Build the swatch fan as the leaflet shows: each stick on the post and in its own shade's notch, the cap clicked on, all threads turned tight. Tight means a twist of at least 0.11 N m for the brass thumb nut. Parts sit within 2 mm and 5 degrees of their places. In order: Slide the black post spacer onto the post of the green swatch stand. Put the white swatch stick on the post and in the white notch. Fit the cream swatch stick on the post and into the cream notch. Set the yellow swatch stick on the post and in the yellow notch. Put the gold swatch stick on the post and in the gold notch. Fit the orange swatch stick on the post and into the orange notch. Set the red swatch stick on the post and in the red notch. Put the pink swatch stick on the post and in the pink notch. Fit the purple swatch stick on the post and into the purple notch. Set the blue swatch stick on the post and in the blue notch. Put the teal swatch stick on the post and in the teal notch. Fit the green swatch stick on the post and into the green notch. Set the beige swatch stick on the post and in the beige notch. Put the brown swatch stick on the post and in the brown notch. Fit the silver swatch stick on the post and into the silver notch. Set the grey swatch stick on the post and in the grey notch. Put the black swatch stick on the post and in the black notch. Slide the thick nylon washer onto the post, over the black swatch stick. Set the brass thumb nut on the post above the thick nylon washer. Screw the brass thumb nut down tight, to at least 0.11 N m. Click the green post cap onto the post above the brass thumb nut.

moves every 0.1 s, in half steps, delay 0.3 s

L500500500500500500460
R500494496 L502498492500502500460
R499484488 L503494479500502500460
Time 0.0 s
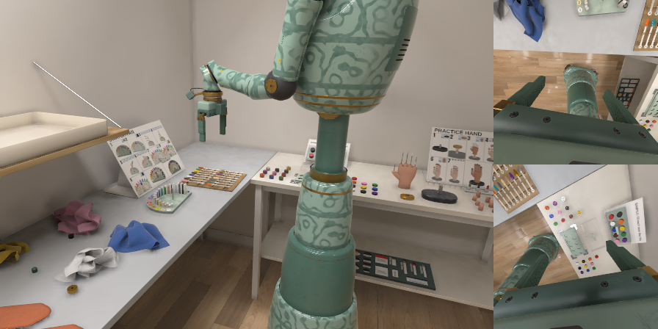C519 R565552696500600501551500586110e621483651 L470575550500600500552500586110e523522500

R496466476 L505488456500506500460
R490446460 L508480431500510500500
R489426444 L510472403500514500500
R486410431 L511468383500516500500
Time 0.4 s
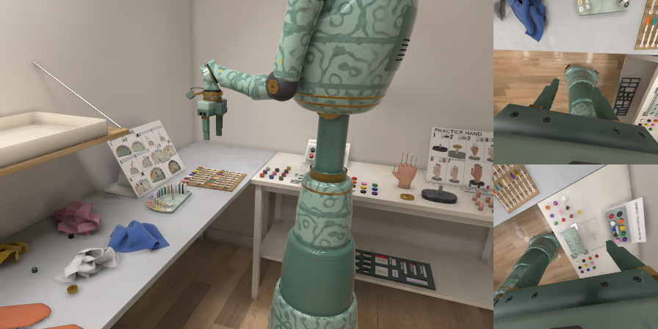C519 R565548693500600501551499586110e623481651 L471573544500600500554500584030e525522497

R484402426 L513466374500516500500
R483398423 L513466369498518499500e536502424
R484406431 L513466369498518499500
R488420441 L512466371498518499500
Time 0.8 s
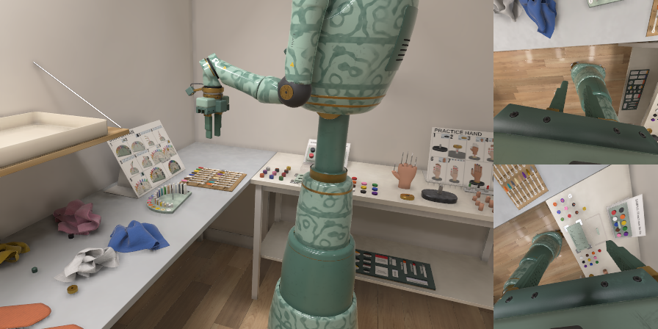C519 R562532681500600501551499586110e629467654 L473567524500600501562499578030e533525484

R490440455 L512468382498516499500
R495462469 L511470397498516499500
R497480483 L508478422498512499500
L506486450498508499500
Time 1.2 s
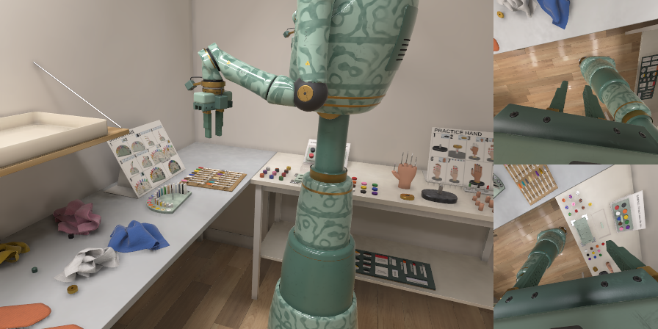C519 R559515669500600501551499586110e631454656 L476561497500600500571499570030e540524469

L503494475
L500498491
hold
R500498500
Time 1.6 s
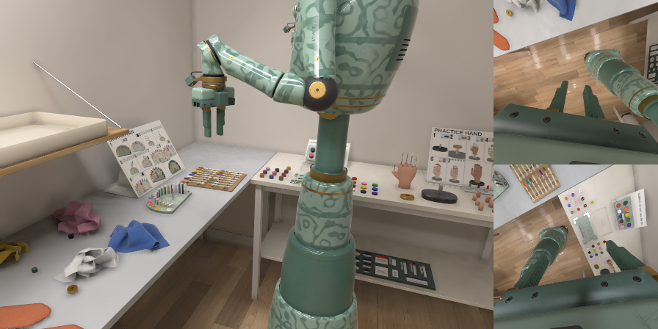C519 R559513666500600501551500586110e631453656 L477557485501600500576499565030e542522462

hold
B501503496
B504510486
B508520471
B512530456
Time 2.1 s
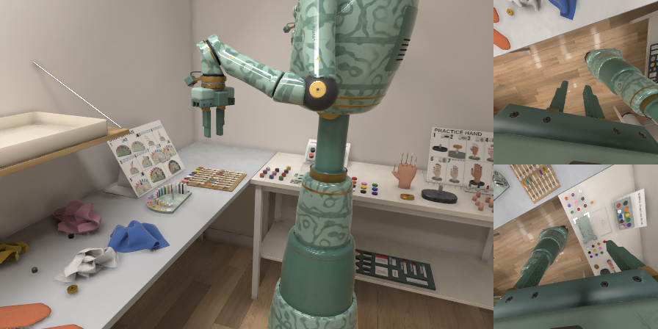C519 R559513666500600501552500586110e631453656 L477557485501600500576500565030e542522461

B516538445
B519545435
B521549428
B522552424
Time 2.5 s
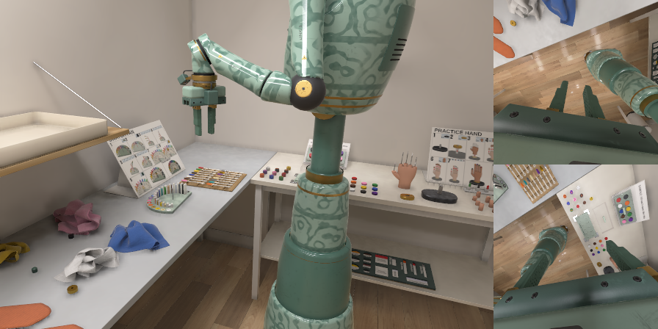C519 R565513661500600500559500580110e635453641 L465557489501600499581500558030e524522458

B523552425
B522550427
B520545433
B517540442
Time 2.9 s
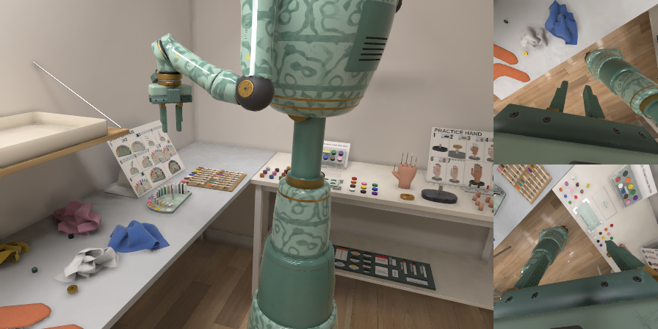C519 R573513647500600501575500566110e638453612 L439557499501600500592500540030e490522457

B513533453
B509523466
B505513480
hold
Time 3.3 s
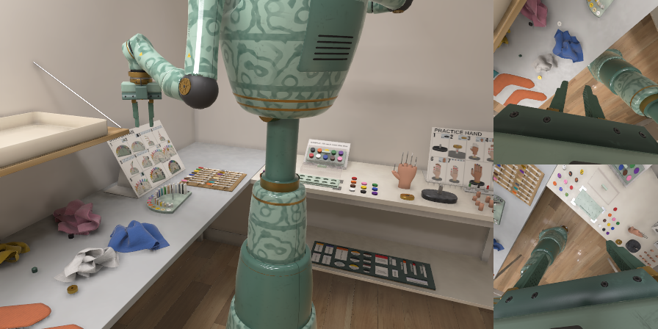C519 R577513634500600501586500551110e635453589 L418558513501600499598499522030e463522462

hold
hold
hold
hold
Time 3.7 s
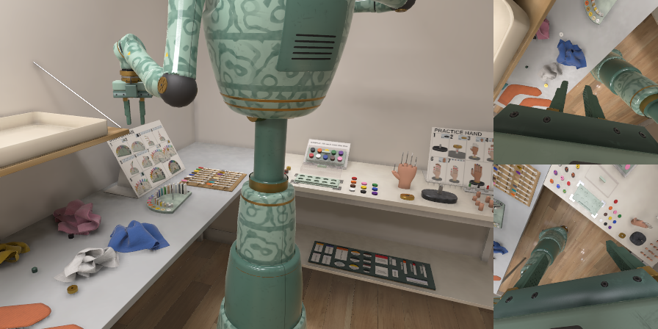C519 R578513630500600501588500547110e634453584 L414557518501600499599499517030e458522464

hold
hold
hold
hold
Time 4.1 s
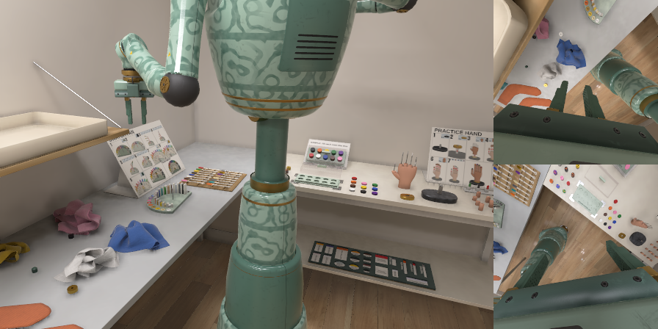C519 R578513630500600501588500547110e634453584 L414557517501600499599500517030e458522464

R500502500 L500502500
R498510499e500506500 L498510499e489506490
R498518499e500514500 L500520500e482514483
R500526500e500522500 L501528498e480524482
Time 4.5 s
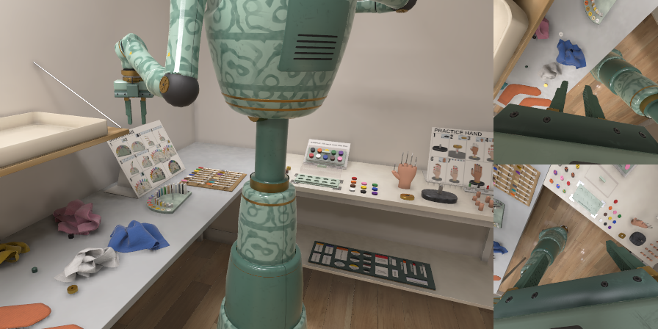C519 R579513630500600501588500547110e634454584 L414557518501600499599500517030e458522464

R500534500e500530500 L501534498e481530484
R501542498e500538500 L500540500e479534483
R500548500e500542500 L502548501e477534483
R500554500e500544500 L500556500e478534481
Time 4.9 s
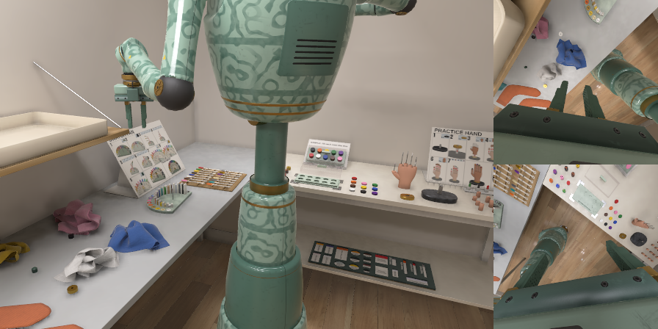C519 R578518630500600501588500547110e634458584 L414562517500600499599500517030e454526460

R500550500e500546500 L500554500e481534484
R499544497e500542500 L500544500e484534488
R500542500e500538500 L500540500e485534489
R500542500e499540502 L500542500e484534488
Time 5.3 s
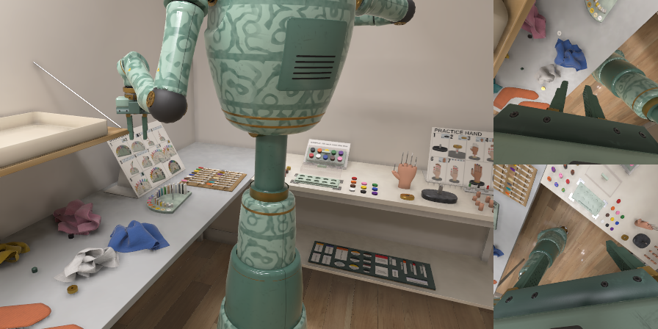C519 R578528630500600501588500547110e634468584 L414573517500600499599500517030e450534456

R500540500e500540500 L500540500e483534490
R500542500e500540500 L500540500e483534490
R500540500e500538500 L500540500e485534490
R500542500e500540500 L500542500e485534490
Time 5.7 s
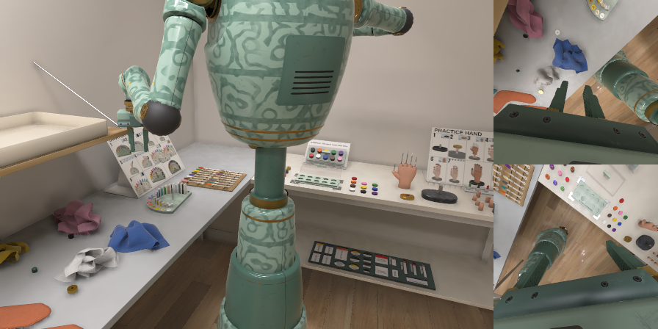C519 R578537630500600501588500547110e634476585 L414582517500600499599500517030e446541454

R500542500e500540500 L500542500e485534490
R500540500e500540500 L501540498e483534490
R500542500e500540500 L501542498e483534490
R501542498e500540500 L500544500e482534491
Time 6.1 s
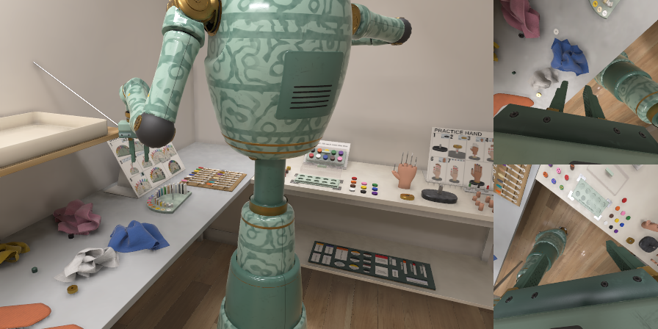C519 R578546630500600501588500547110e634484585 L414591518500600499599500517030e443548452

R501544498e500540500 L500544500e482532491
R500542500e499538502 L500542500e482532491
R500542500e499538502 L500542500e482532491
R500542500e499538502 L500544500e481532493
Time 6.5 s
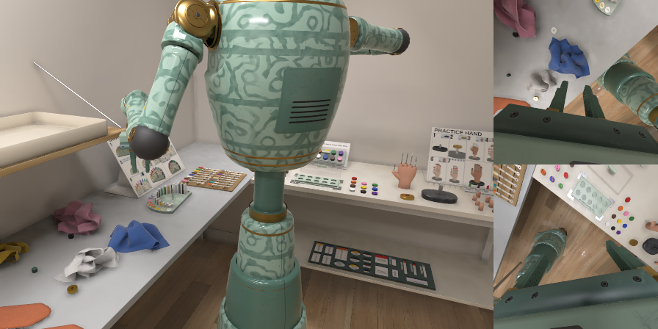C519 R578555630500600501588500547110e634493585 L414600517500600499599500517030e439555450

R499546497e499540502 L500546500e481532493
R500544500e499538502 L500544500e479530492
R500542500e499536502 L500542500e479528492
R500540500e499534502 L500540500e481528493
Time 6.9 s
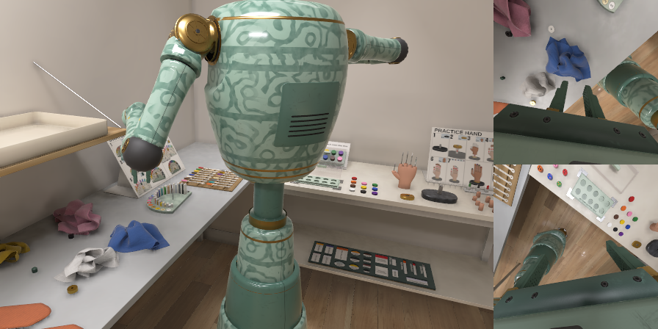C519 R578566630500600501588500547110e634501585 L414611517500600499598500517030e435562449

R500542500e498534504 L501542498e480528495
R500542500e498532504 L501540498501502498500e477526493
R500542500e499532502 L500542500e474526494
R500542500e499532502 L502544501e473524496
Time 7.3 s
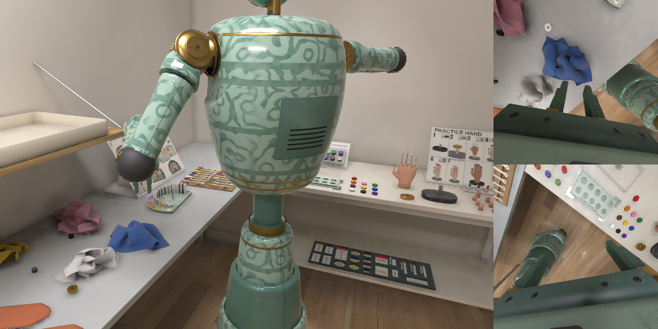C519 R578574630500600501588500547110e634508585 L414618517500600499598500517030e431568447

R500542500e498532504 L502544501e471520495
R501540498e498528504 L500538500e467516495
R500532500e499522502 L500532500e464514496
R500524500e499514502 L500524500e463506498
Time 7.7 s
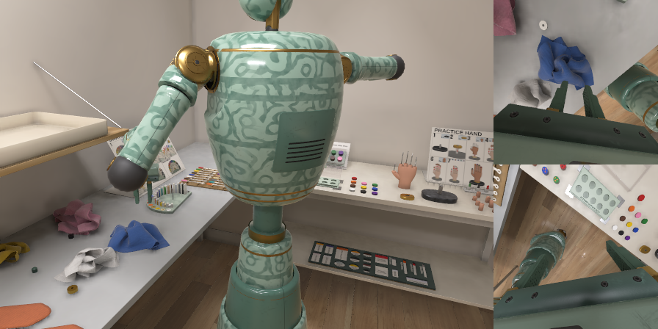C519 R578583630500600501588500547110e634515586 L414628517501600499599499517030e426573446

R500516500e499506502 L502516501e465492499
Le473484501
hold
hold
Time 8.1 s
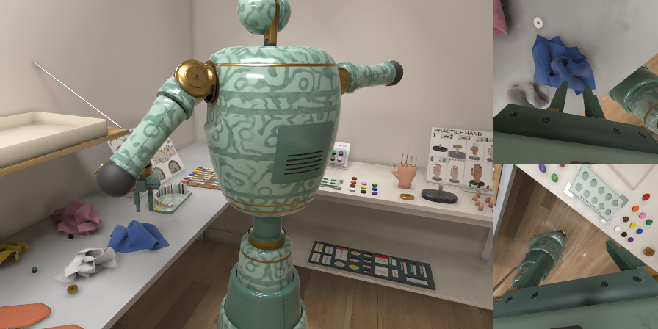C519 R578589630500600501588500547110e634518586 L414634518500600499599500517030e418574446

hold
Le509508500
Le533528500
L498500499e558548503
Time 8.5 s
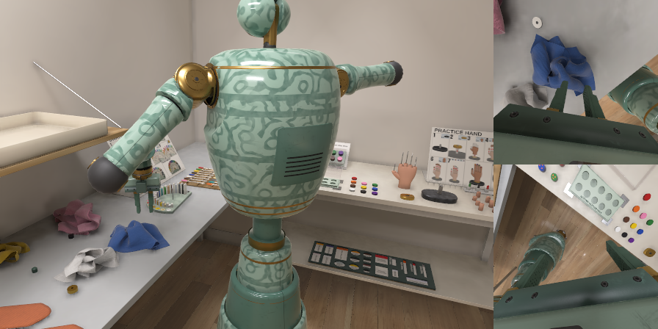C519 R578590630500600501588500547110e634518586 L414634518500600500599500517030e416572446

R501500498 Le571556509
Le575554515
Le576552523
L498500499499498502500e575550529
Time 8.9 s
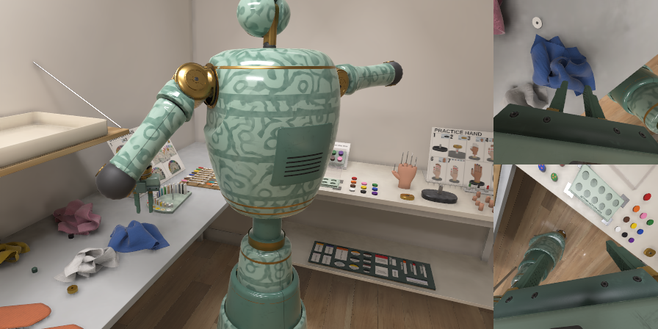C519 R578590630500600501588500547110e634518586 L414634518501600500599499517030e426580446

L499502497e571544532
Le545526521
hold
hold
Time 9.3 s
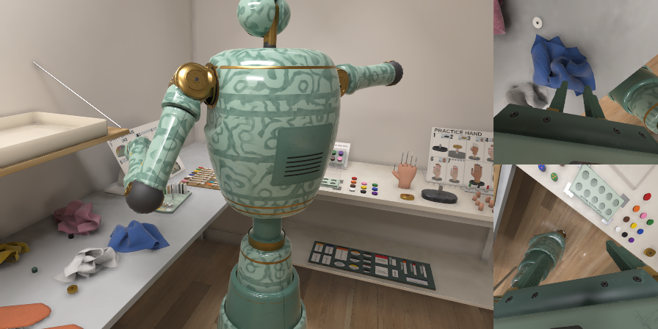C519 R578590630500600501588500547110e634518586 L414634518501600500598499517030e442590452

L493502492500504500500
L484504483500508500500
L468512469499514502500
L453518455499520502500e496482471
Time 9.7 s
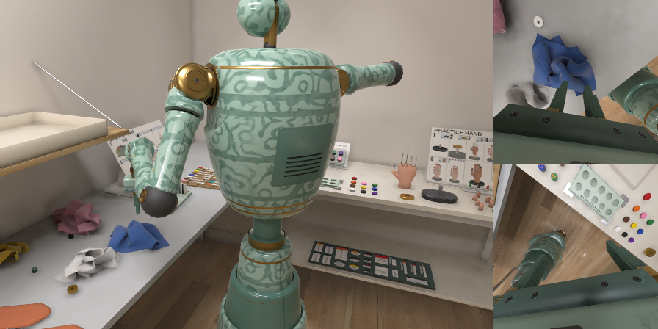C519 R578590630500600501588500547110e634518586 L414635517501600499599499516030e444591452

L435524436500528500500e493476463
L423528428500532500500e488474465
L413532437499532502500e477478478
L407536454499528502500e467488500
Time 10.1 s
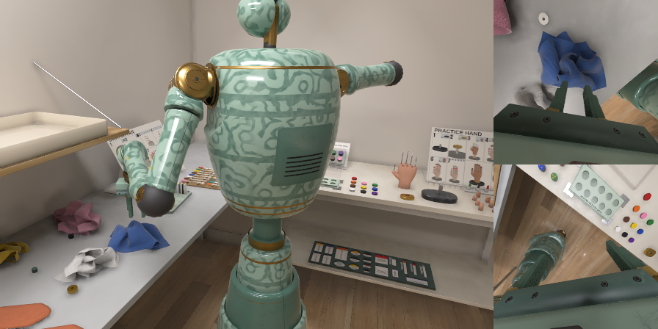C519 R578590630500600501588500547110e634518586 L406638510500600499600500505030e442587447

L399542483499518502500
L396544515501508503500
L393538538
L395532550
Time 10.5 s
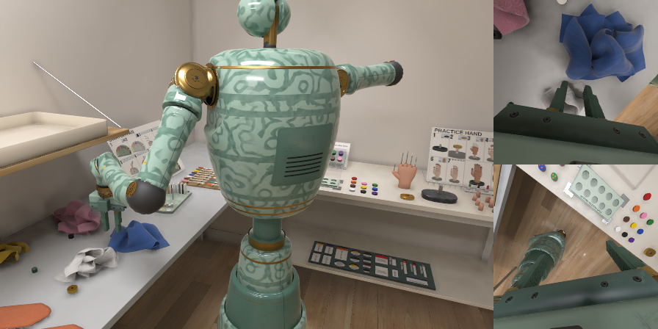C519 R578590630500600501588500547110e634518586 L388645498501600499599499484030e435585446

L394522556
L399512559e431492604
L413506554e440486598
L429506546
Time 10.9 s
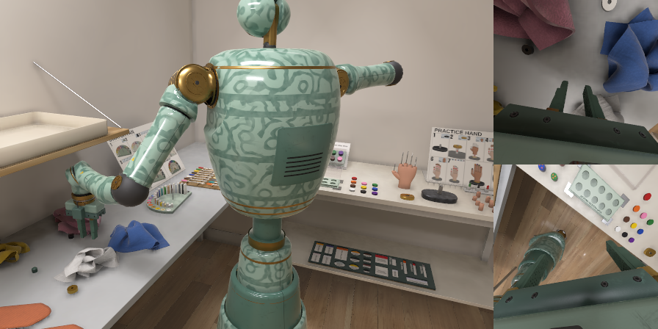C519 R578590630500600501588500547110e634518586 L366653506500600499598500482030e419585463

L450504532
L470500521
L486498511
hold
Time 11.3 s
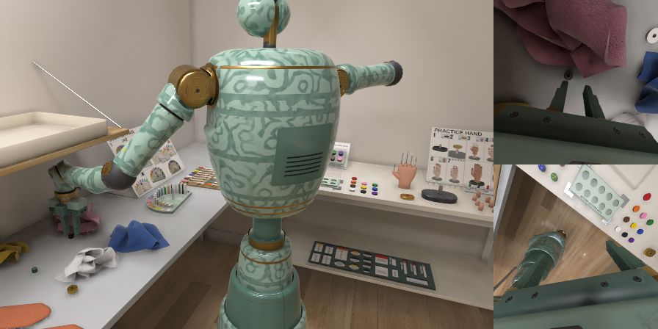C519 R578590630500600501588500547110e634518586 L349655516500600499598500482030e409582481

L500500500500500500500
hold
hold
hold
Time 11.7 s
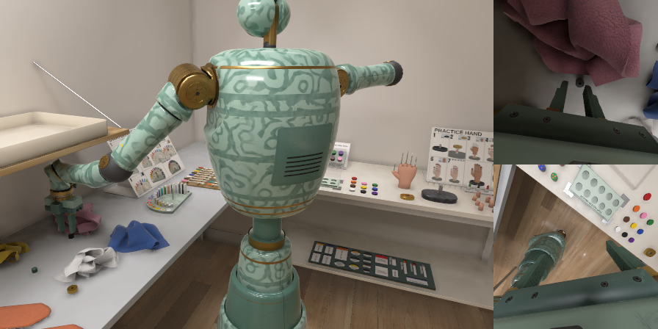C519 R578590630500600501588500547110e634518586 L346655518500600499598500482030e407581483

hold
L502500501500504500500
L504504500500510500500
L508508497500516500500
L510508498500518500500
L507508499502516501500
L503508499
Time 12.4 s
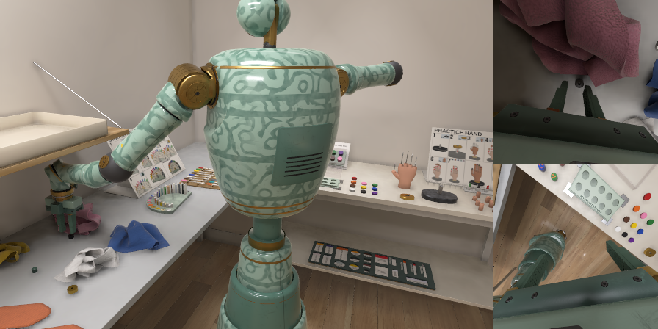C519 R578590630500600501588500547110e634518586 L347656518500600499597500477030e408581483

L501508498
L500508500
L500510500
L500510500
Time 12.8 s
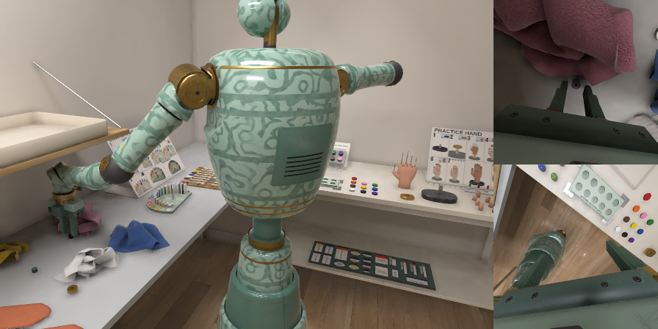C519 R578590630500600501588500547110e634518586 L348658517499600500595501469030e408581482

L500508500
L500508500
L500510500
L500510500
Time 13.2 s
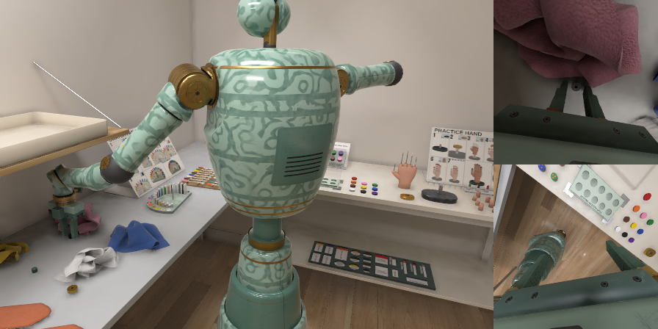C519 R578590630500600501588500547110e634518586 L348660517499600500595501469030e408581483

L500508500
L500500500
hold
hold
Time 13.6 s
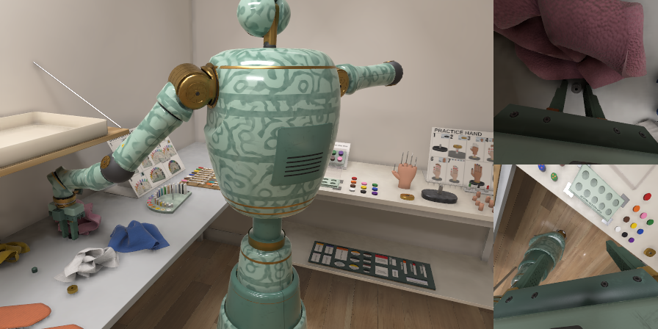C519 R579590630500600501588500547110e634518586 L348661517499600500595501469030e408581485

hold
L501500498
hold
hold
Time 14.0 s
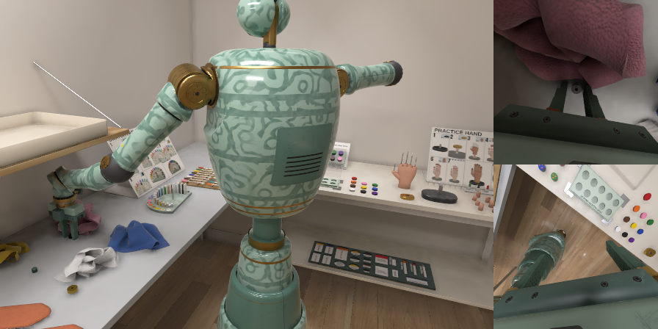C519 R578590630500600501588500547110e634518586 L348661518500600500595500469030e408581484

L501498498
L501498498500500500481
hold
hold
hold
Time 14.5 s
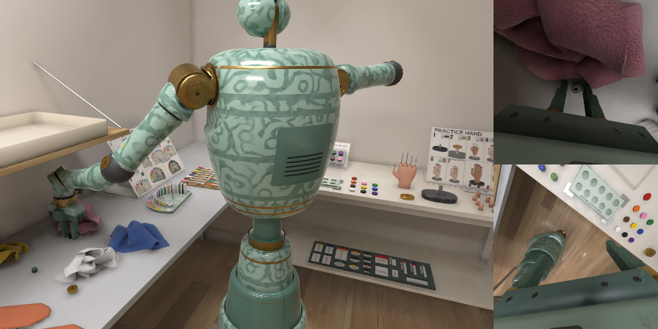C519 R578590630500600501588500547110e634518586 L348661517499600500595501469016e408581484

hold
L500500500500500500494
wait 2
L501488498
L503476493
L520466481
L544466468499500497500
